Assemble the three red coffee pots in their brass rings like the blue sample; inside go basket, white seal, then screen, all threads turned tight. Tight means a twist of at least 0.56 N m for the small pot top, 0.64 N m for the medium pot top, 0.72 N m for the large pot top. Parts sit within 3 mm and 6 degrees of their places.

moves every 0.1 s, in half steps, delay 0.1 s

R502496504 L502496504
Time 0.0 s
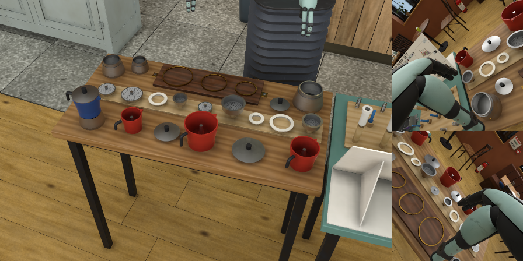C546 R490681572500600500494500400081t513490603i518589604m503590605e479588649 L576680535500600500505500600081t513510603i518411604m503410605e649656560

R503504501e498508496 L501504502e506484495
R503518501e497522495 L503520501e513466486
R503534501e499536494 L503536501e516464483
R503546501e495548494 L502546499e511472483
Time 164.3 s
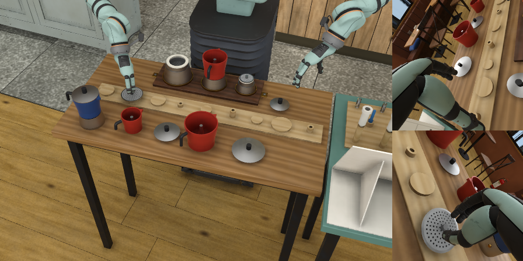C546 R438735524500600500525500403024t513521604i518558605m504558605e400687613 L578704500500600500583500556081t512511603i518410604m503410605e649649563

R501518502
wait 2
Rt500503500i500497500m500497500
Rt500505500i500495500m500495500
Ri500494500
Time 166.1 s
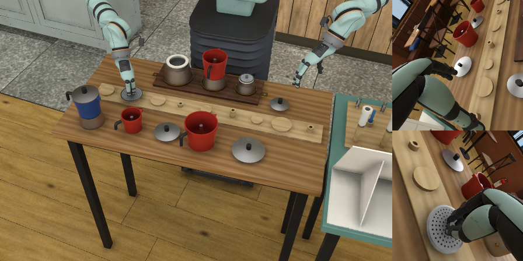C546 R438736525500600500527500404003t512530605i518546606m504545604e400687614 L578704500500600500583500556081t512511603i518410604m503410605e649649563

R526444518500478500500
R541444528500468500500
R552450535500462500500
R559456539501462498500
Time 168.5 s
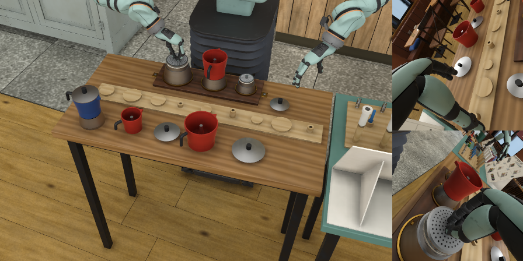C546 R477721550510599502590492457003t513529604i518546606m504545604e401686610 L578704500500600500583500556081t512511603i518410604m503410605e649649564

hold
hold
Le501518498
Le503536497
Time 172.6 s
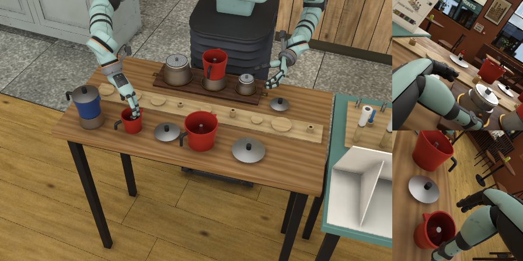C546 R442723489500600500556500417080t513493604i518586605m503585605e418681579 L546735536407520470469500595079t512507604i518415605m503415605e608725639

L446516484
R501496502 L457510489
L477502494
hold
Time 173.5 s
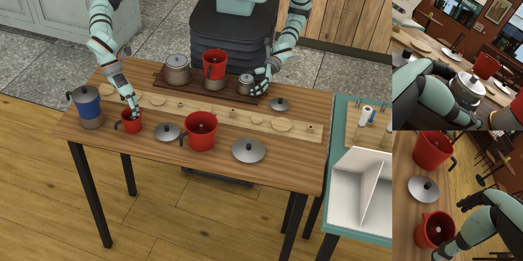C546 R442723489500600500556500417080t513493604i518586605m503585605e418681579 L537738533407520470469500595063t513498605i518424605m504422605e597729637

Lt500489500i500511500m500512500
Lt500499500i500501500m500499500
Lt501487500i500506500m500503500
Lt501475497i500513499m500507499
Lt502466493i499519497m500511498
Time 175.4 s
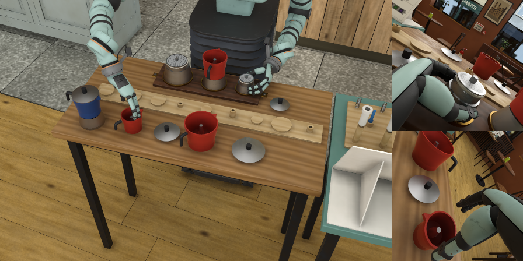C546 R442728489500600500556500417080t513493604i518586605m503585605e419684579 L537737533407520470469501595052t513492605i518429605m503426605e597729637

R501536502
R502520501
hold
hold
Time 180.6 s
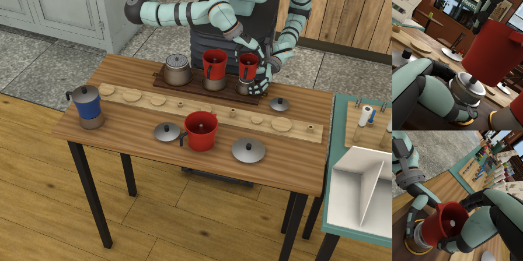C546 R536714533501600499596499472056t513507604i517576605m503575605e445683563 L537737533407520470469500595052t513493605i518429605m503426605e597729637

R499528502
R501528502
R501522502
R501512502
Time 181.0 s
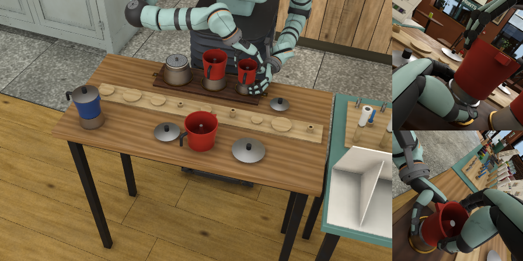C546 R535720533501600499596499472056t513507604i517576605m503575605e445687564 L537737533407520470469500595052t513492605i518429605m503426605e597729637

hold
hold
R499498502500538500500
R499498502500578500500e501504502
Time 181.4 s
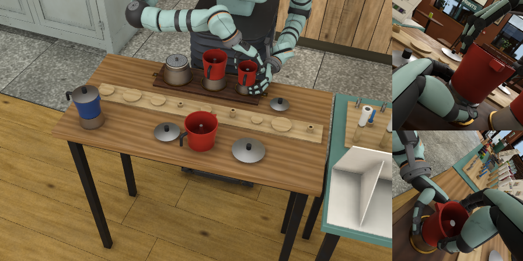C546 R536721533500600499592500461056t513507604i517576605m503575605e445687564 L537737533407520470469500595052t513492605i518429605m503426605e597729637

R499498502500590500500
R501498504500592500500
R501498502500592500500
R501498502500592500500e559504487
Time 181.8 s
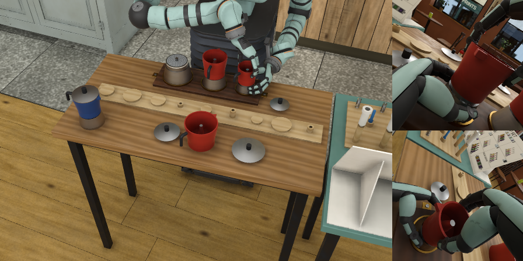C546 R536721533500600500538500408056t513507604i518576605m503575605e451688563 L537737533407520470469500595052t513492605i518429605m503426605e597729637

R501498502500592500500
R503498503501592502500
R503498503501590502500e576448474
R502498501499584502500t502523497i499484500m501491499e569394464
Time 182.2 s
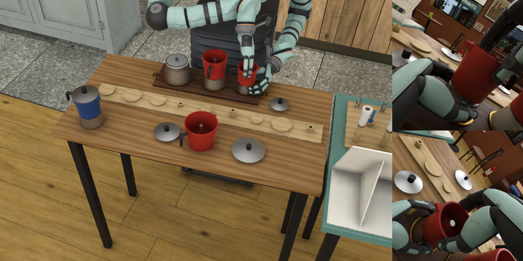C546 R536721533500600500471500404056t512507604i517576605m503575605e466684559 L537737533407520470469500595052t513493604i518429605m503426605e597729637

R500498500499554502500t501508500i500495500m500497500e547406474
R498496501500520500500t501500500i500501500m500501500
Rt501499500i500502500
Rt501499500i500502500m500502500
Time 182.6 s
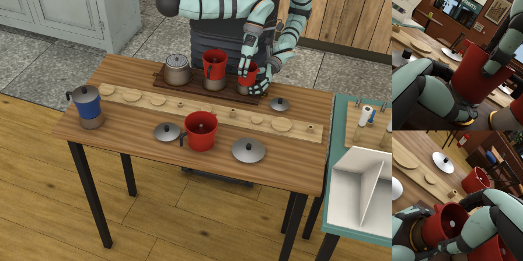C546 R536721533500600499456499410061t512504604i518577605m503576605e472672556 L537737533407520470469500595052t513492604i518429605m504426605e597729637

Rt501499500i500503500m500503500
Rt501495500i500505500m500506500
Rt501488499i500507500m500509500
Rt501491500m500506500
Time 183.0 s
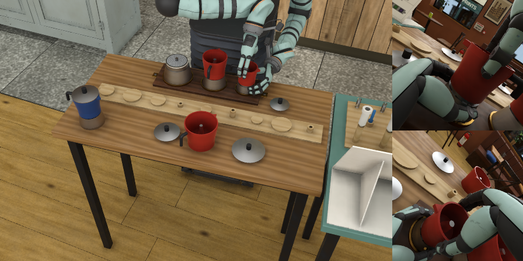C546 R536721533500600500456499410072t513498604i518583605m503582606e472672556 L537737533407520470469500595052t513492604i518429605m504426605e597729637

Rt500496500m500502500
Rt500501501i500498500m500498500e502492499
hold
Re501486498
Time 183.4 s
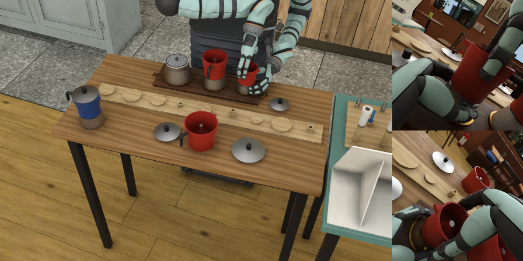C546 R536721533499600500456499410077t513494604i518583606m503583606e472671556 L537737533407520470469500595052t513492604i518429605m503426605e597729637

Rt500501500
R501492502
R500474500e501468496
R500456500501494498500e495452495
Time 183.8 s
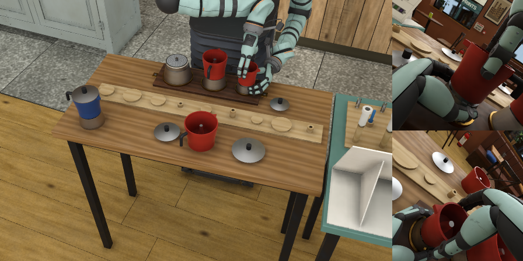C546 R536719533500600499456499410076t513495605i518583605m503583606e473666555 L537737533407520470469500595052t513492604i518429605m503426605e597729637

R501468502502458499500e461504501
R498488501500420500500e428562510
R496498501500404500500
R496498501499400498500
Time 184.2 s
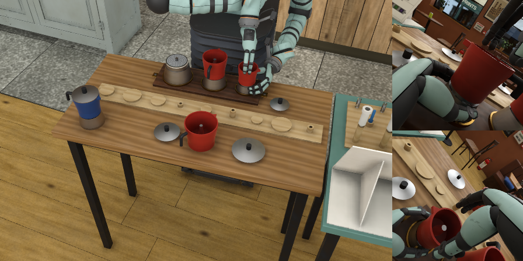C546 R536715533499600501514501401076t513495605i518583605m503583606e460673556 L537737533407520470469500595052t513492604i518429605m503426605e597729637

R499498502499400498500
R499498502499400498500
R499498502499398498500
R498498501499398498500
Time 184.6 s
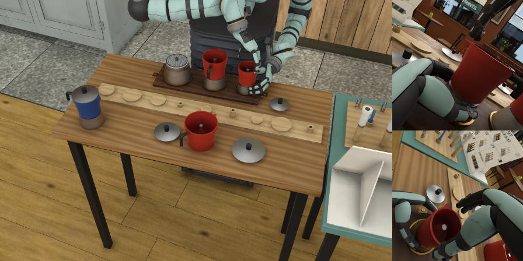C546 R536715533499600500573501432076t513495605i518583605m503583606e447679561 L537737533407520470469500595052t513492604i518429605m503426605e597729637

R498498501501400498500e488514508
R498498501502400499500
R498498501500400500500
R500498500501400498500e547506489
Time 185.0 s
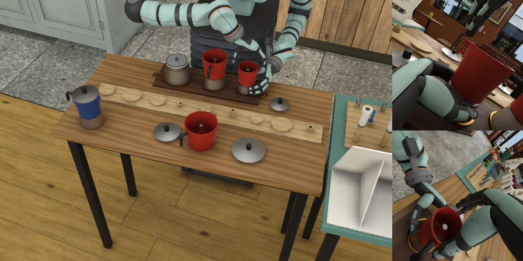C546 R536715533499600500599501510076t513495605i518583605m503583606e448680561 L537737533407520470469500595052t513492604i518429605m503426605e597729637

R500498500501402498500
R501498502502400499500
R501496502501400502500
R501500502500408500500
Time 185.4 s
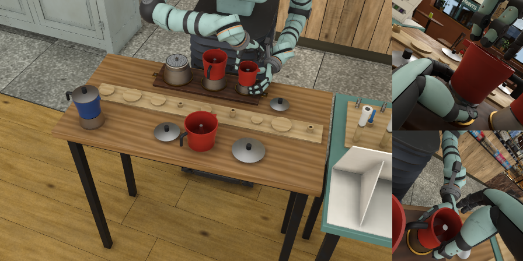C546 R536715533500600500572500570076t513495605i518583605m503583606e464678557 L537737533407520470469500595052t513492604i518429605m503426605e597729637

R501520502500442500500
R499538502
R497528503
hold
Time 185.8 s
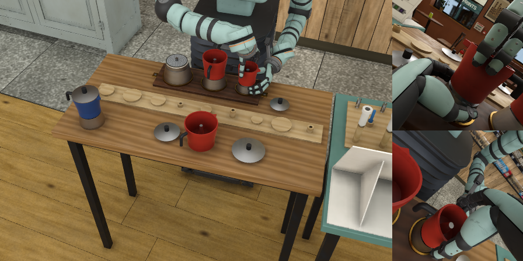C546 R536721533500600500552500586076t513495605i518583605m503583606e471679557 L537737533407520470469500595052t513492604i518429605m503426605e597729637

hold
Rt500503500i500497500m500498500
Rt500508500i500492500m500492500
Rt500512500i500488500m500489500
Rt500511500i500489500m500489500
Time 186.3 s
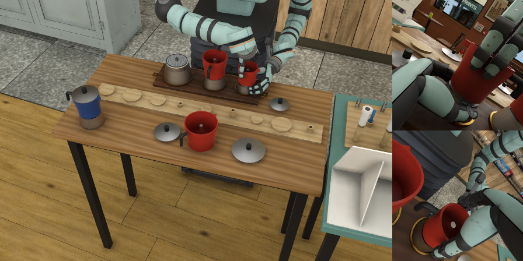C546 R536721533500600500552500586062t513502605i518576605m503577606e471679557 L537737533407520470469500595052t513492604i518429605m503426605e597729637

Rt500501500i500499500m500501499
Rt500512500i499493500m500498499
Rt501524499i499486500m501494499
Rt501529497i499481499m501491499
R499496502500506500500m501491499
R499498502500542500500t501529495i499478498m500487499
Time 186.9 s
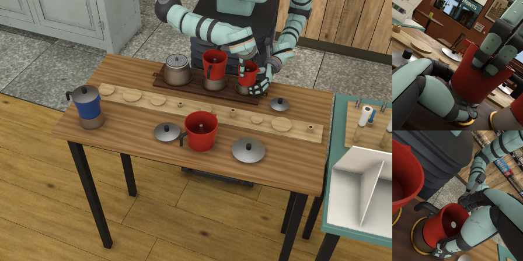C546 R536721533500600500552500585057t513506605i518575605m503576605e471679557 L537737533407520470469500595052t513492604i518429605m503426605e597729637

R499498502500580500500
R499498502500596500500
R498498501500600500500
R498498501500600500500e431518522
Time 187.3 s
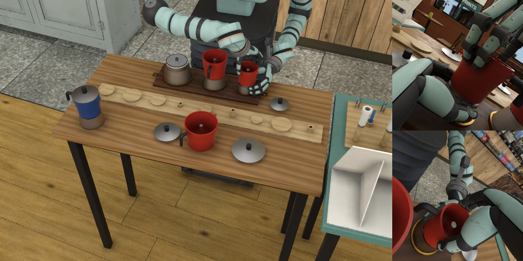C546 R536721533499600500591501542057t512506605i518575605m503576605e454684560 L537737533407520470469500595052t513492604i518429605m503425605e597729637

R500498500498600499500
R500498500498602499500 Lt499470493i500521497m501513498
R499498502500600500500e479498506
R499498502500600500500
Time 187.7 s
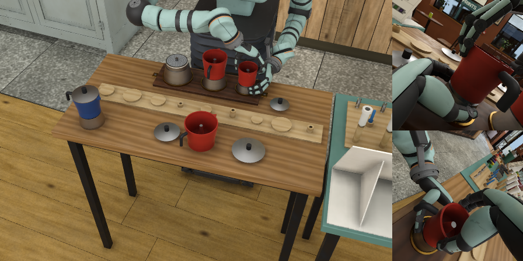C546 R536721533499600501594501467057t513506605i518575605m503575605e445685563 L537737533407520470469500595052t513492604i518429605m504425605e597729637

R500498500500600500500
R500498500500600500500
R500498500500600500500
R500498500500600500500
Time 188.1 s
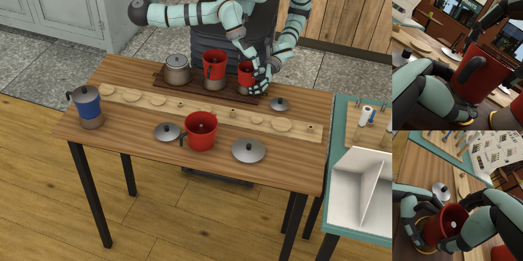C546 R536721533501600501546501411057t513506605i518575605m503575605e453684561 L537737533407520470469500595052t513492604i519429605m504425605e597729637

R500498500501602502500
R500498500501600502500
R501498502499592502500e579430478
R499498502499558502500
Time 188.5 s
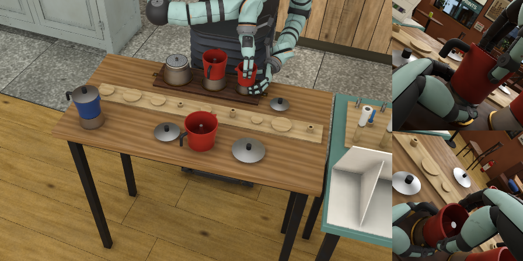C546 R537722533501600500465500406057t513505605i518574605m503575605e470675556 L537737533407520470469500595052t513493604i519429605m505426605e597729637

R496496501
R496496501500504500500 Lt500469494
hold
hold
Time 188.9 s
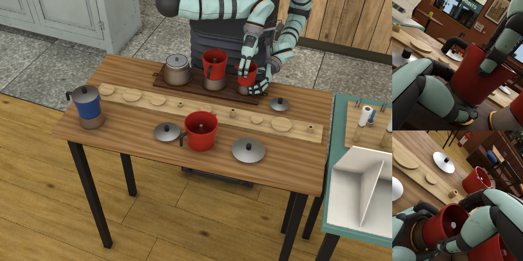C546 R536721533500600500456500410057t513505605i518574606m503574605e472672556 L537737533407520470469500595053t513493604i519429605m505426605e597729637

Rt501523497i499485499m501492499
Rt500508500i500495500m500497500e498492499
Rt500499500i500501500m500501500
Rt500499500i500502500e498490499
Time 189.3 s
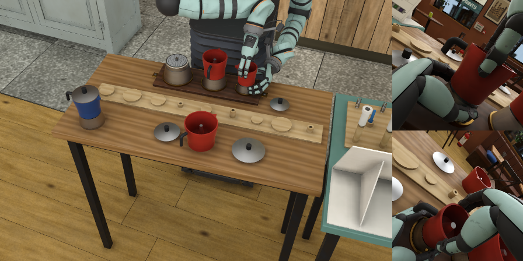C546 R536721533500600500456500410060t513503605i519574605m503575605e473671555 L537737533407520470469500595053t513493604i519430605m505426605e597729637

Rt500499500i500502500m500502500
Rt500499500i500502500m500503500
Rt500495500i500505500m500506500
Rt499493500i499506500m500506500
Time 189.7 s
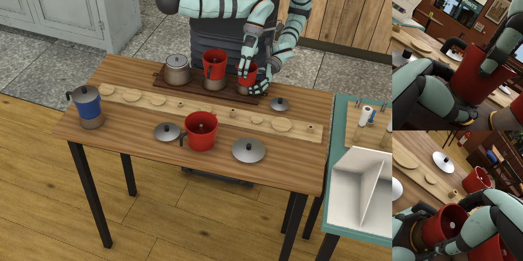C546 R536721533500600500456500410066t513500604i519578606m503579605e473670555 L537738533407520470469500595052t513493604i519430605m505426605e597729637

Ri499505500 Lt501468494i498520497m500511499
Rt500498500
Rm500501500
Rt500501500
Re499488498
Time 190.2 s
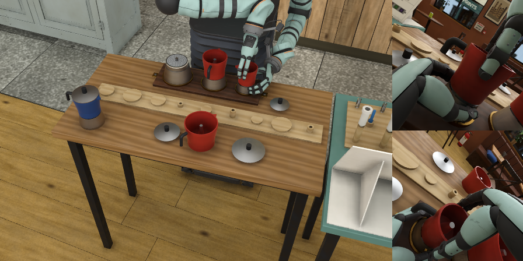C546 R536721533500600500456500410075t513495605i518583606m503583606e472670555 L537737533407520470469500595052t513493605i518429605m504426606e597729637

hold
R499492502
R499472502
R501458502500494500500e495458495
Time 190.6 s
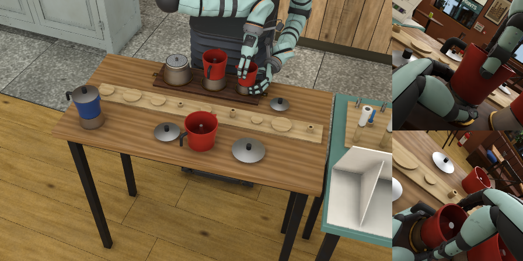C546 R536718533500600500457500410075t513495604i518583606m503583606e473666555 L537737533407520470469500595052t513493605i518429605m504426606e597729637

R501470502502458499500e462492498
R499488502502420499500e427548506
R497496503499404498500e413570516
R497498503499400498500
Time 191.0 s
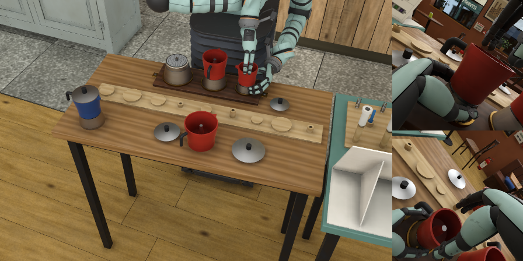C546 R536715533500600501515501401075t513495604i518583606m503583606e460671556 L537737533407520470469500595052t513493605i518429605m504426606e597729637

R497498503500400500500 L499498502
R498498501499400498500
R498500501499400498500
R496500501499400498500
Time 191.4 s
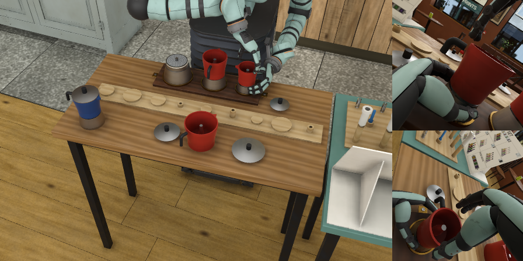C546 R536716533499600501573501431075t513495604i518583606m503583606e447678560 L537737533407520470469500595052t513493605i518429605m504426606e597729637

R499498502501400498500e486512508
R500496500501400498500
R500498500501400498500
R499498502502400499500e549508488
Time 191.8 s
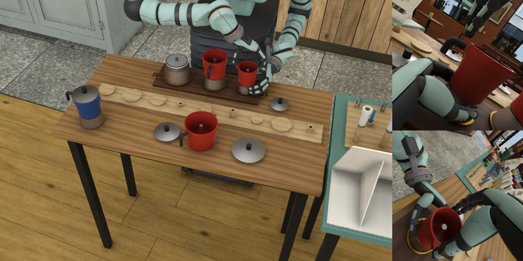C546 R536716533499600500600501501075t513495604i518583606m503583606e448679561 L537737533407520470469500595052t513493605i518429605m504426606e597729637

R501496502500400500500
R501496502500400500500
R501498502502400499500
R501502502500408500500
